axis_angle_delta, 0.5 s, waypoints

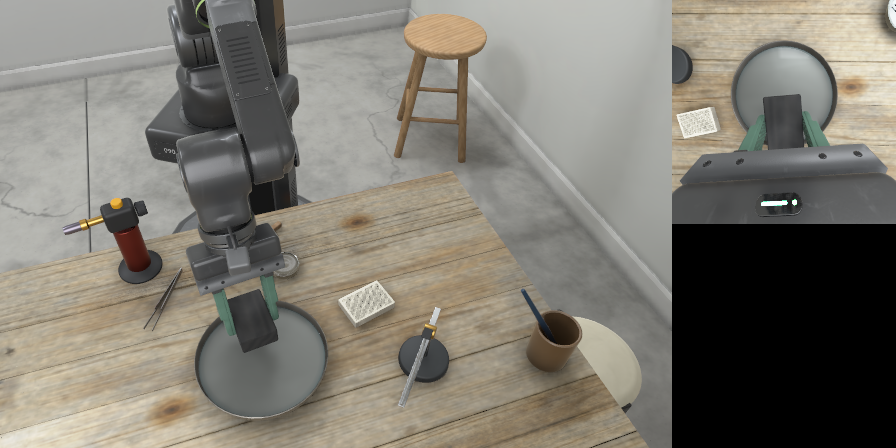R 607 300 78, 23 19 -95, 63 -78 0, 49. Camera 991 524 709, -67 -18 -72, -26 97 0

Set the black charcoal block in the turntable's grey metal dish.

position: 0.1 -0.1 -0.4; rotation: -0.56 -0.62 -0.56 0.1; gripper: 4.5
